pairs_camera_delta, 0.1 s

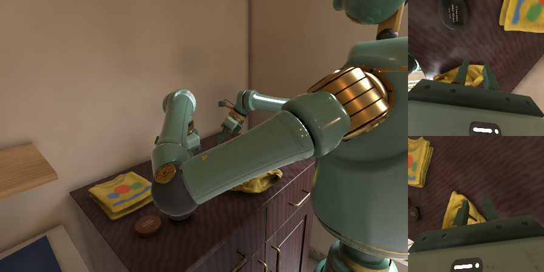R 63 21 984, -51 77 37, 35 -20 91, 33. L -58 85 758, 5 82 57, -60 -43 67, 33. Base. Camera 487, -6 -94 -35

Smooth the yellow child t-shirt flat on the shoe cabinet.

R: position x=-6 y=+5 z=-6 rotation rx=+2.9 ry=-8.1 rz=-3.1 | L: position x=+2 y=+3 z=-9 rotation rx=-1.0 ry=+1.3 rz=-0.6
